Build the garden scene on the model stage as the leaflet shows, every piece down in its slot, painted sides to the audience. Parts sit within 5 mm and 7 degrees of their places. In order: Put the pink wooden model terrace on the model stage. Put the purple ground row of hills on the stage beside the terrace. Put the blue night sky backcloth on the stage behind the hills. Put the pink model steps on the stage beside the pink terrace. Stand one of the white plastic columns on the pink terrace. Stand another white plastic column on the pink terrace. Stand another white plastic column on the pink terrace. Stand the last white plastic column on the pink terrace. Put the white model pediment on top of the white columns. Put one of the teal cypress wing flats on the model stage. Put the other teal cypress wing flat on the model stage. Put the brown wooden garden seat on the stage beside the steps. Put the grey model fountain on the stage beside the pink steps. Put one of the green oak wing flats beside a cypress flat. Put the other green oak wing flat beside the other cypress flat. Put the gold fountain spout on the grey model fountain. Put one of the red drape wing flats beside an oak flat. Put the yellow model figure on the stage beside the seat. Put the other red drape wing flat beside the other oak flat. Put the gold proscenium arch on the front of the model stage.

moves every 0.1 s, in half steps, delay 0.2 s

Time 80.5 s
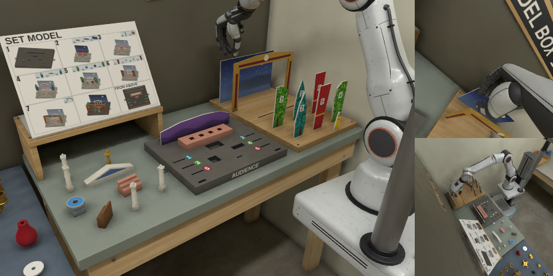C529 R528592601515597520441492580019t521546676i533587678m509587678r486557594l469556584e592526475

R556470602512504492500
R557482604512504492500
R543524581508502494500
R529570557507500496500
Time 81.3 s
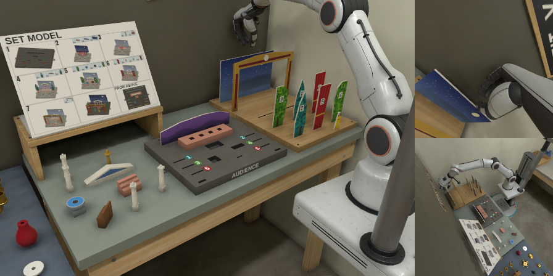C529 R547598635524593529442490581019t521546676i533587678m509587678r486557594l469556584e591541495

hold
R501500497
hold
hold
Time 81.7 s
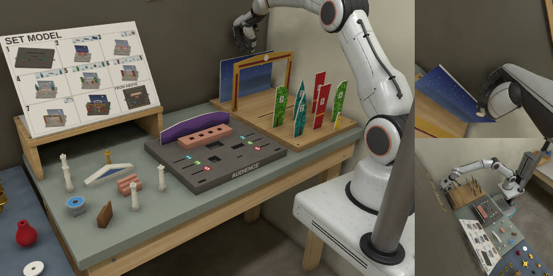C529 R547601635524592530442489581019t521546676i533587678m509587678r486557594l469556584e591541495

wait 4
R500498496
hold
hold
hold
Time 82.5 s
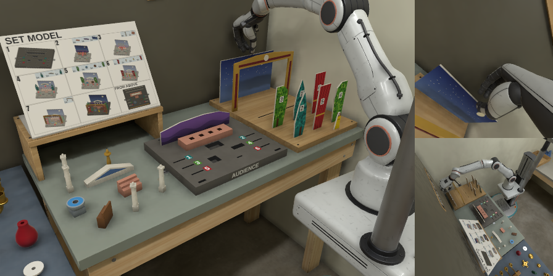C529 R546601634524592530442489581019t521546676i533587678m509587678r486557594l469556584e591541494

R501520497
R501540497
R501544497
R501532497
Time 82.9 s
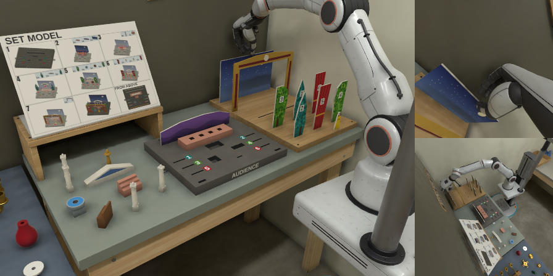C529 R546605634524592530442490581019t521546676i533587678m509587678r486557594l469556584e591541495

R501514497
R501502497
hold
hold
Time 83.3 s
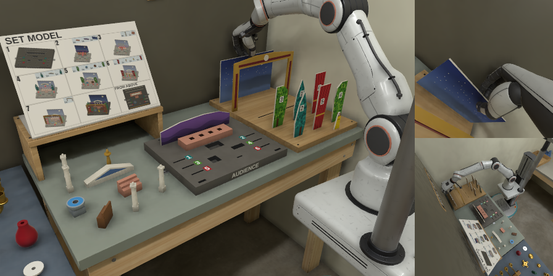C529 R546610634524592530442489581019t521546676i533587678m509587678r486557594l469556584e591541495

hold
Rt500504500i500496500m500495500
hold
Ri500495500m500495500
Rt500503500i500495500m500495500
Rt500503500i500495500m500495500
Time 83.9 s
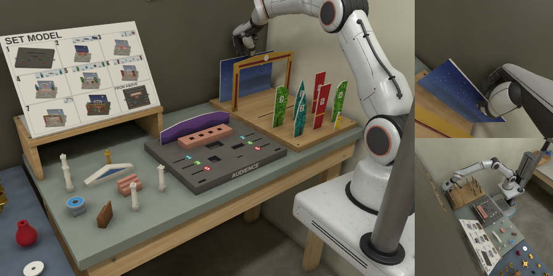C529 R546610634524592530442489581011t521550676i533583678m509582678r486557594l469556584e591541495

Rt500503500i500495500m500495500
Rt500503500i500495500m500495500
Rt499500500i500499500m500499500
Rt500506498i499498499m500498498r499500498l501500499
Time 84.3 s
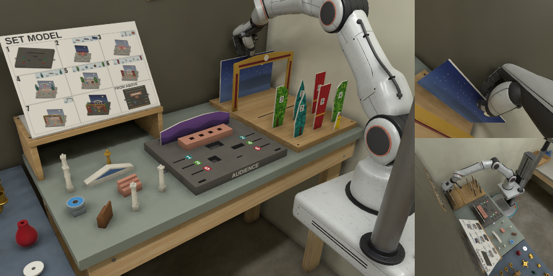C529 R546610634524592530442489581003t522552677i534576678m509577678r486557594l469556584e591541495

Rt501512496i499496498m499496497r500500496l501501496
Rt502515495i499494497m499493496r500500496
Rr500500496l501501496
R501486497t501514496i499494498m500492497r500500496l501501497
R501468497r500500496l501501497
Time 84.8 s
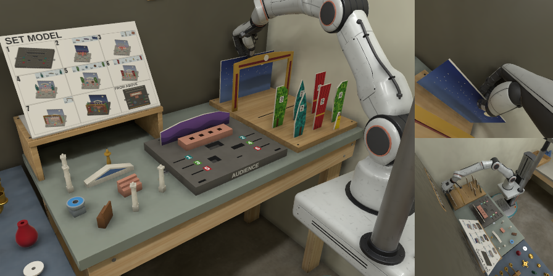C529 R546610634524592530442490581000t522554676i533575677m509576677r486557590l470557580e591541495

R501442497r500501496l500501497
R499418498r500501496l500500497
R495400491t501514495i498493497r500501496l500501497
R488388481
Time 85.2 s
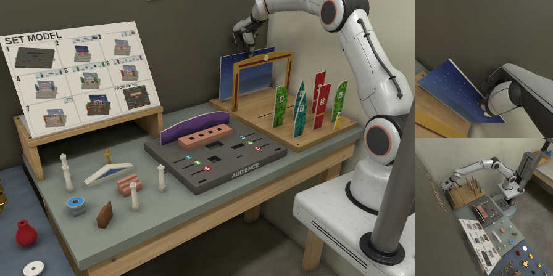C529 R546602634524592530442489580000t522554676i534576678m509576678r486557585l470558576e591540494

R475388463r499501497l500501498
R458404443
R444420425r499502498l500501498
R436434418
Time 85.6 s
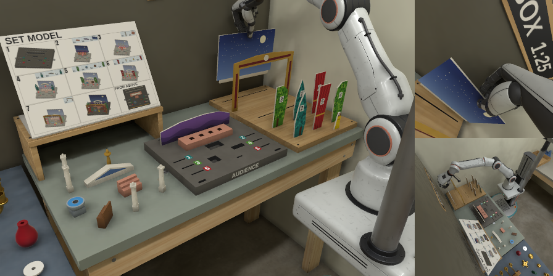C529 R542579629524592530442489580000t522554676i533576677m509576678r486558581l469559573e589537490

R432440414
R430444414m499493496r500502499
R426444416
R425446419
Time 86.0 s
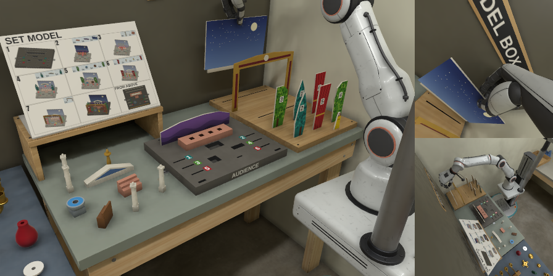C529 R528565611524592530442489580000t522554676i533576677m509576678r486560580l469560572e586531480

R425450417
R424452415
R425460410
R433472402
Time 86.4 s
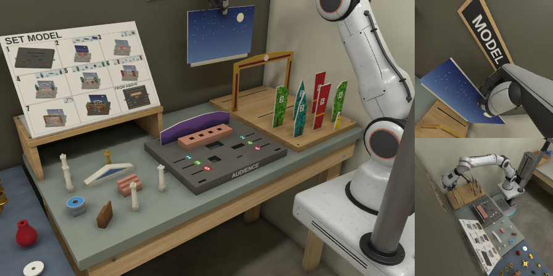C529 R511553594524592530442489581000t522555676i533576677m509576677r486561579l469560572e580530474

R442482395
R450490388
R458500385
R463508382
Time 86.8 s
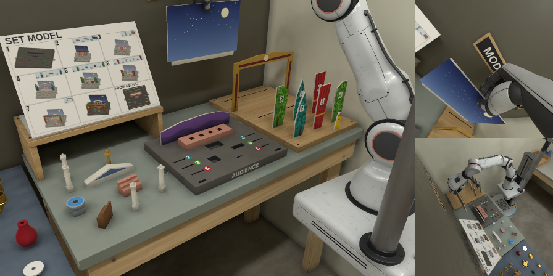C529 R496548572524592530442489581000t522555676i533576677m509576677r486561579l469560572e577526464

R471530394
R478564412
R488596441
R496612470
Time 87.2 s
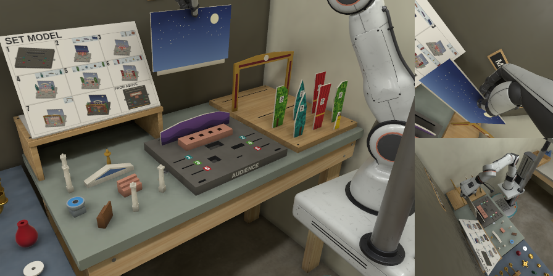C529 R488553549524592531442488581000t522555676i533576677m509576677r486561579l469560572e582520452

R501618488
R503620496
R504616498
R504608500
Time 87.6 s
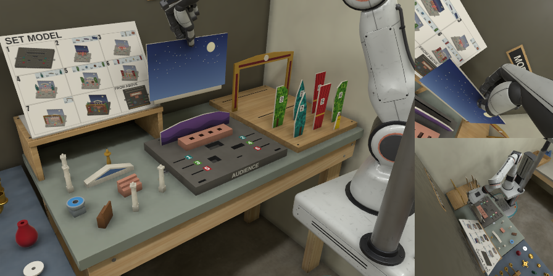C529 R486577543525592530442489581000t522555676i533576677m509576677r486561579l469560572e584519450

R504586500
R505562497
R504534498
hold
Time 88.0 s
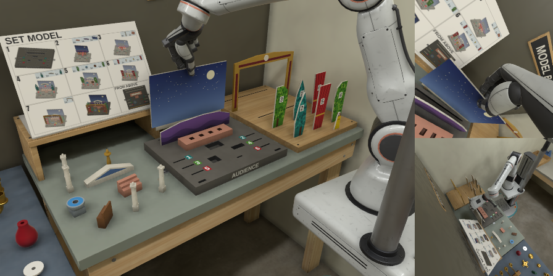C529 R486600543525592530442489581000t522555676i533576677m509576677r486561579l469560572e582520451

hold
hold
hold
hold
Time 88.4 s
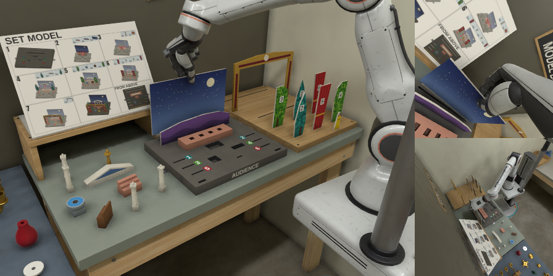C529 R486603543525592530442489581000t522555676i533576677m509576677r486561579l469560572e582520451

hold
R504496500
hold
hold
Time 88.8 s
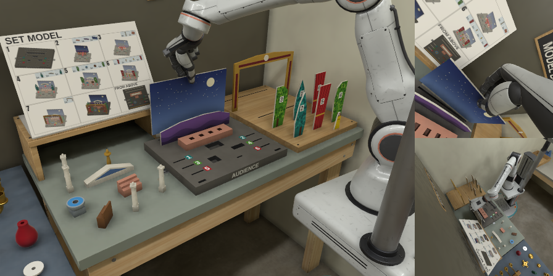C529 R486603543525592530442489581000t522555676i533576677m509576677r486561579l469560572e582520451

hold
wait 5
R504498503496496497500
R504500503494492496500
hold
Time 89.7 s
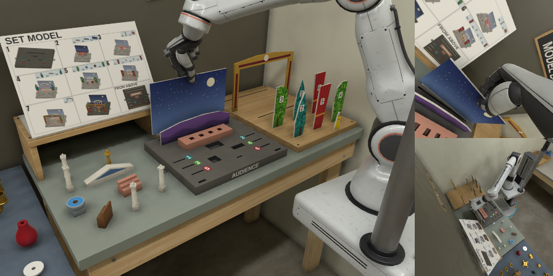C529 R486602543525592530442490581000t522555676i533576677m509576677r486561579l469560572e582520452

hold
hold
hold
hold
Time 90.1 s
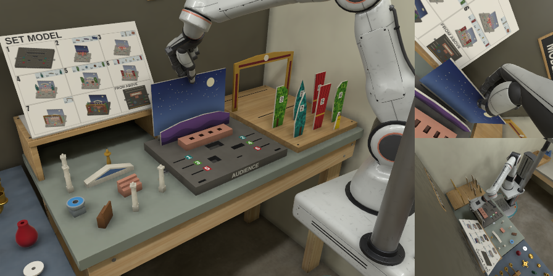C529 R486603543525593528439492579000t522555676i533576677m509576677r486561579l469560572e582520452

Ri499494498
R504498500
hold
hold
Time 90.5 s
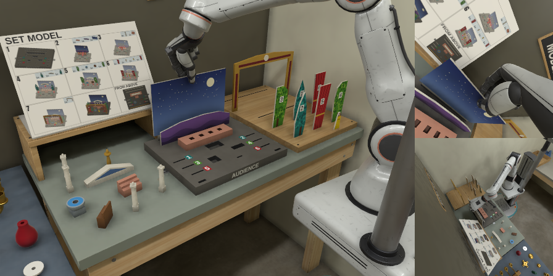C529 R486603543525593528439492579000t522555676i534576678m509576677r486561579l469560572e582520452

R504496498
hold
hold
hold
hold
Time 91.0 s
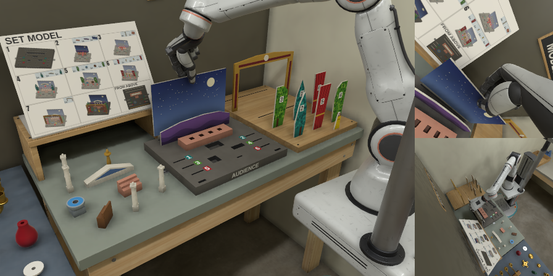C529 R487603543525593528439492579000t522555676i534576678m509576677r486561579l469560572e582520452

hold
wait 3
R504498498
R504500498500498500500
R504500498
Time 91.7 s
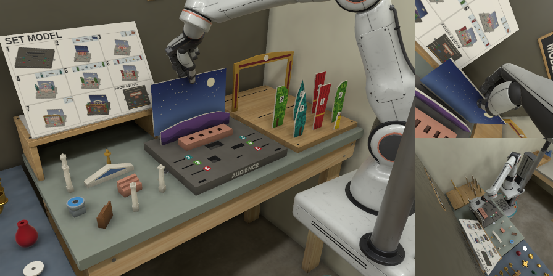C529 R487603543525593528439492579000t522555676i534576678m509576677r486561579l469560572e582520452

R504500500
R504500498
R504500498
R504500498
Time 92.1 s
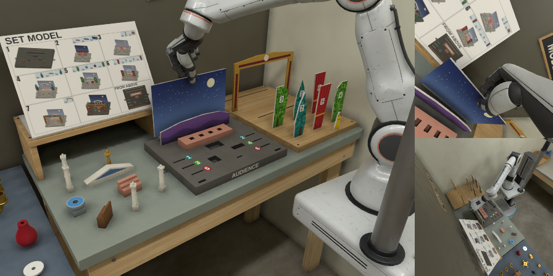C529 R487604543525592529439493579000t522555676i534576678m509576677r486561579l469560572e582520452

R504502500
hold
R502502499
R502502499
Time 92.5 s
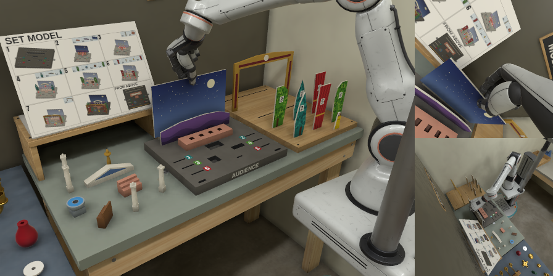C529 R487604543525592529438493578000t522555676i534576678m509576677r486561579l469560572e582520452

R502506499
R504506500
R504508500498500501500
R503508501
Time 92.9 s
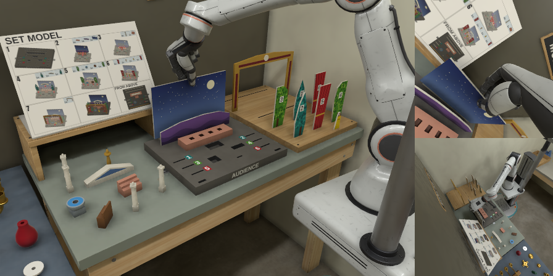C529 R487606543525592528439493579000t522555676i534576678m509576677r486561579l469560572e582521452

R503508501
R503504501
R504500498
R504500498
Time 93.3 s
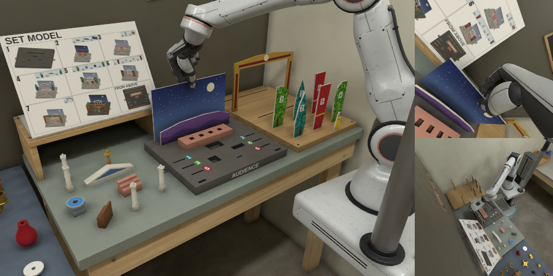C529 R487608543525593528439493579000t522555676i534576678m509576677r486561579l469560572e581521453

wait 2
Rt501507498i499497499m500497499
Rt500499500i500499500m500499500
Ri500501500m500501500
Rt500499500i500502500m500502500
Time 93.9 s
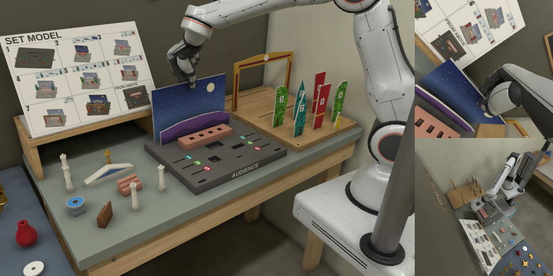C529 R487608543525593528438493579001t522554676i534576678m509576678r486561579l469560572e581521453

Rt500499500i500503500m500503500
Rt500498500i500503500m500503500
Rt500491500i500510500m500510500r500498505l501498505
Rt500486500i500514500m500515500l500498504
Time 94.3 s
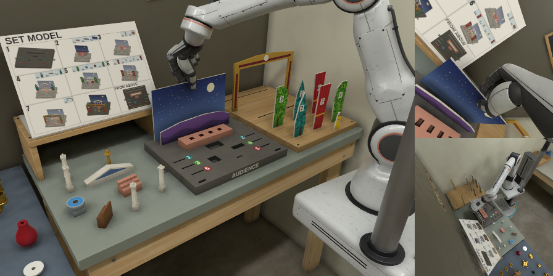C529 R487608543525593528439493579006t521552676i534579678m509579678r486561579l469560572e581521453

Rt500482500i500517500m500518500r500498510l501497508
Rt500482500i500518500m500518500r500498507l500499505
Rt500482500i500518500m500517500r500500505l500500504
Rt500484500i500516500m500515500r500500503l500500502
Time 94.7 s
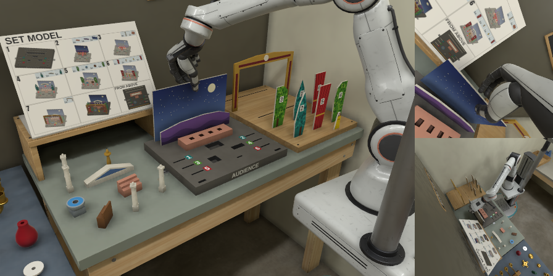C529 R487608543525593528439493579045t521532676i534599678m509600678r486558589l469557580e581521453

Rt500491500r500500503l501500502
Rl501500502
Rr500499502l501500502
Rl500499502
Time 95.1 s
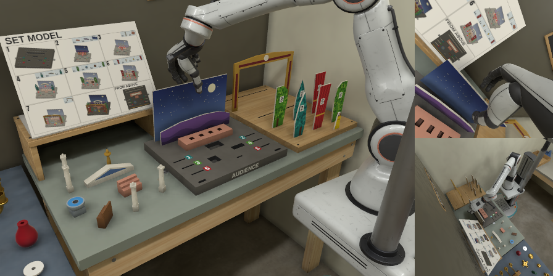C529 R487608543525593528439493579076t521518676i534615678m509615678r486557593l470557583e581521453

hold
Rl500499501
hold
R503496501
R503482501
R504460498
R498436487500492500500
R490416467497482499500
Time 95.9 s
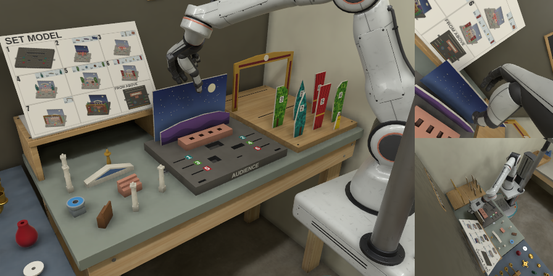C529 R486606544525593528439493579076t521518676i534615678m509615678r486557594l469555585e582520452

R478432439493468499500
R467482413490454498500
R458522400490446498500
R458536398488444499500
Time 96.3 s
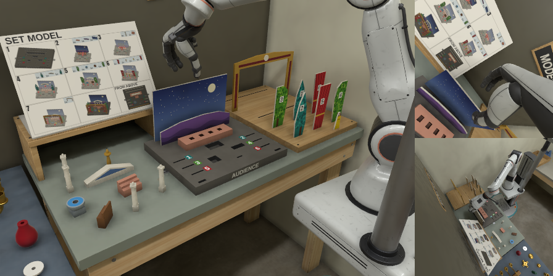C529 R482593534520594529425496566076t521518676i534615678m509615678r486557594l469555585e588517448

R458538396487444500500
R459542397487444500500
R460540399487444500500
R461542401486444498500
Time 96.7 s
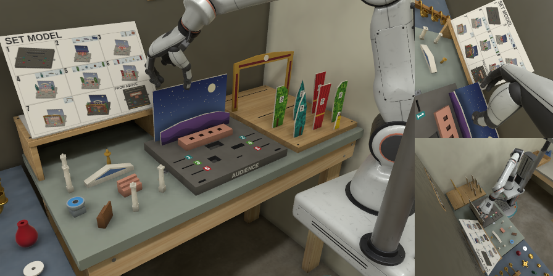C529 R471600512510595529404501529076t521518676i534615678m509615678r486557594l469555585e590517445

R458542400486444498500
R456544399484444499500
R456542399484444499500
R457544401484444499500
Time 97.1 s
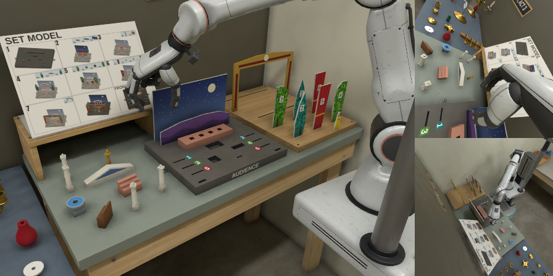C529 R461609490501597523401504486076t521518676i534615678m509615678r486557594l469555585e584519446

R459552406487448500500
R462568412487452500500
R471586429488462499500
R482602455491476500500
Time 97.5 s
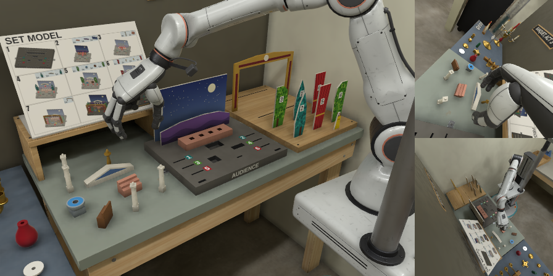C529 R451620468495599514415503448076t521518676i534615678m509615678r486557594l469555585e571525449

R493598477494486501500
R500580491
R504550498
R506522499
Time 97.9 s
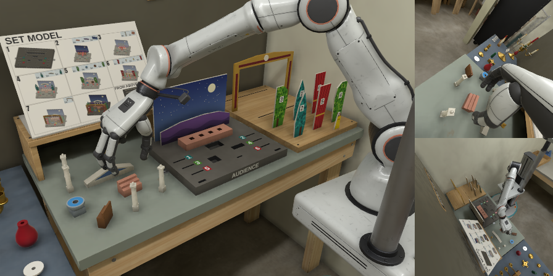C529 R446639459493599508425500434076t521518676i534615678m509615678r486557594l469555585e560532451

R504504500
hold
hold
hold
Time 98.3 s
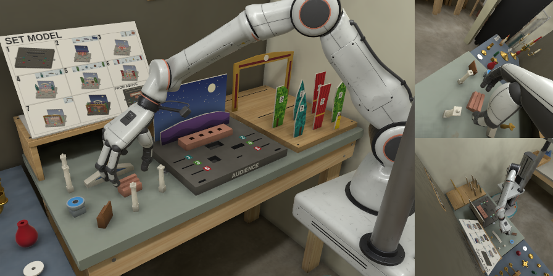C529 R446644459493599507425500434076t521518676i534615678m509615678r486557594l469555585e560533452

hold
hold
R501498502
hold
R502498499
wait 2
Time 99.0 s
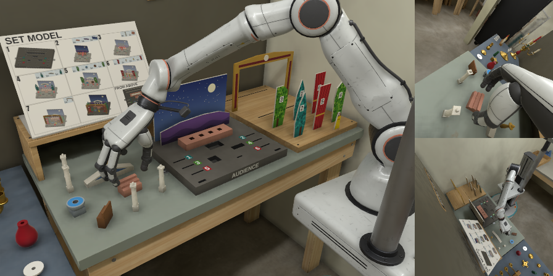C529 R446644459493599507425500434076t521518676i534615678m509615678r486557594l469555585e560533452

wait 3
R503516496
R503534492
R504538494
R502528499
R503516501
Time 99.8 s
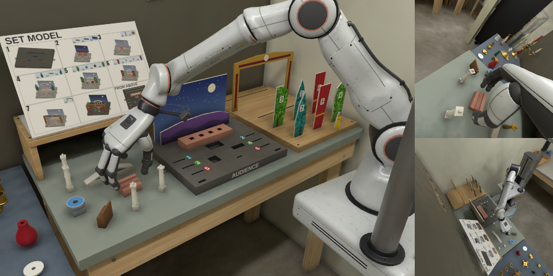C529 R446649458493599507425500434076t521518676i534615678m509615678r486557594l469555585e558535452

hold
hold
hold
hold
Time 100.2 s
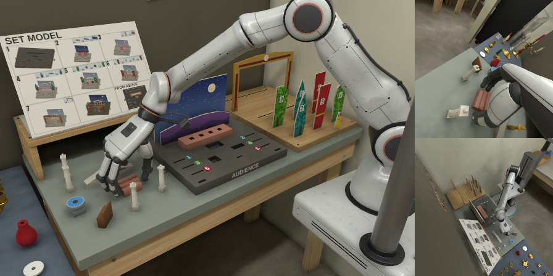C529 R446653458493599507425500434076t521518676i534615678m509615678r486557594l469555585e557536452

Rt500505500i500495500m500495500
hold
Rt500505500i500495500m500495500
Rt500504500i500495500m500495500
Rt500504500i500495500m500495500
Ri500495500m500495500
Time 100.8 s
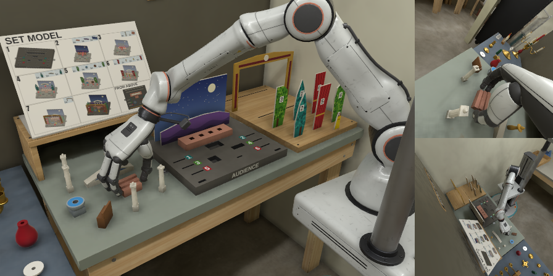C529 R446652458493599507425500434065t522523676i534609678m509609678r486557594l469555585e557536452

Rt500504500i500495500m500495500
Rt500499500i500495500m500501500
Rt500502500i500499500m500499500
Rt500510499i499497499m500496499r500501497l501500498
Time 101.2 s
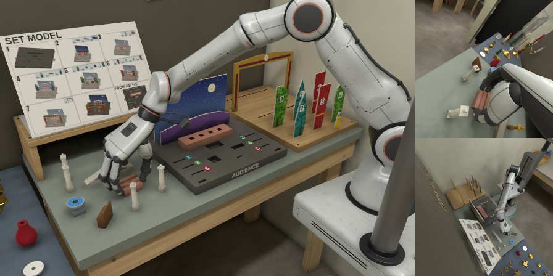C529 R446652458493599507425500434057t522525677i534604678m509604678r486557594l469555585e557536452

Rt501518498i499494499m500492498r500500496l501501496
Rt501519497i499492499m500491498r500500496
R504482500t501519496i499490498m499490497r500500496l501501496
R506454504i499489498m499489497r500500496l501501497
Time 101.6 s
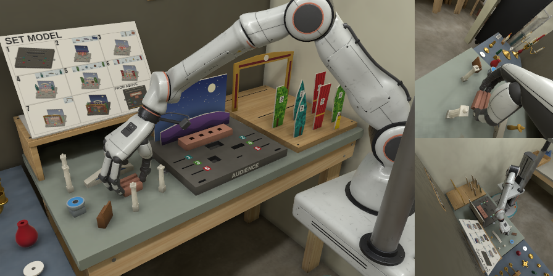C529 R446652458493599507425500434055t521527677i533603678m509604678r486557591l470556582e557536452

R522434518t501519497r500500496l501501497
R547430539499502498500r500501496l500501497
R567444558499504498500
R581468571499504498500r499501496l500501497
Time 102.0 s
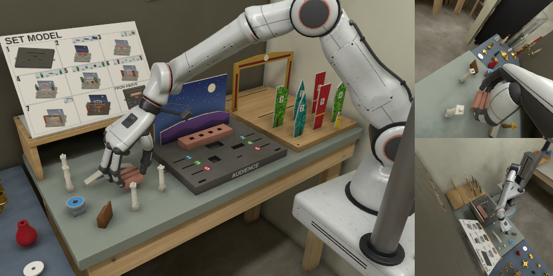C529 R449643461493599508425500434054t521527676i533603678m509603678r486557586l470557578e564530452

R591488577499504498500
R591496577501504497500r499501497l500501497
R591496577501504497500
R591494577501504497500m500491498r500502498
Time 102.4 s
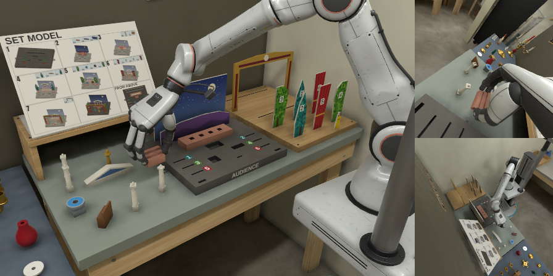C529 R467636476492599507423499437054t521527677i533602678m509603678r486558582l469559574e576524455

R591494577501506497500
R591496577
R594496580500504496500
R592494579500504496500
